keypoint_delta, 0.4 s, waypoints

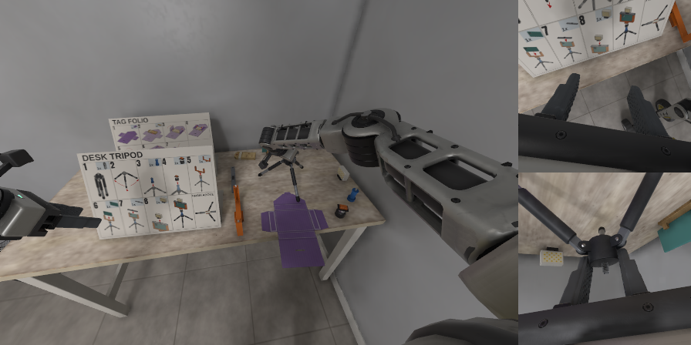R 126 431 584, 44 74 51, -76 0 65, 32. L -391 327 223, 21 86 46, 91 0 -42, 60. Base. Head -14 41. Camera 1339, 0 66 75, 100 0 0

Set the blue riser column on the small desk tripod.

R523499492461502541461502508 L500500500 B500500500
